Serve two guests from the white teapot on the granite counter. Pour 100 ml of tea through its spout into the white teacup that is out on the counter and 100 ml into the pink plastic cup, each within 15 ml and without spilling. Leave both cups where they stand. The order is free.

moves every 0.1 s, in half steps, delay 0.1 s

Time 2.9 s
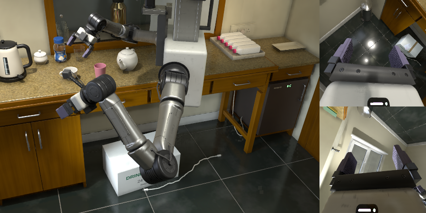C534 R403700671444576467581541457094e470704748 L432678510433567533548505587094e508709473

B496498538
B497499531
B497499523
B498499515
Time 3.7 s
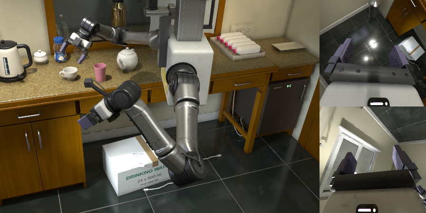C534 R400700654448576460585541467094e455704738 L448678499430567524537505593094e532709472

hold
hold
R506502513
R513506532499500498500
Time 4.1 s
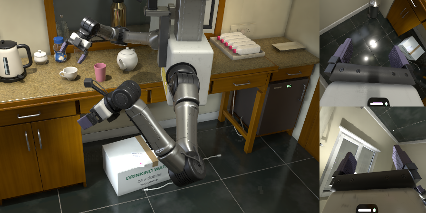C534 R400700655448576460585541467094e455704738 L448678499430567524537505593094e532709472

R524510560500500496500
R532514582499500494500
R539516597498498492500
R542518604498498492500
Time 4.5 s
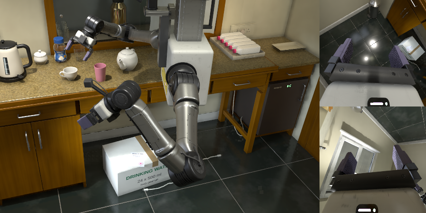C534 R406702668451577459587538467094e464703748 L448678499430567525537505593094e532709472

R543518606498500492500
R543518606498500492500
R543518606498498492500
R543516606498498492500
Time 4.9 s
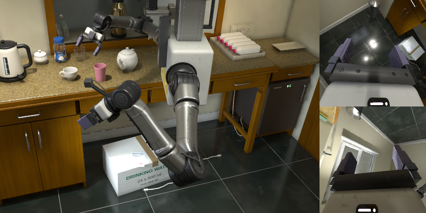C534 R415706690456579458589532467094e488695764 L448678499430567525537505593094e532709472

R543516606498500492500
R543518606498500492500
R543518606497500495500e597402503
R543516606497500495500
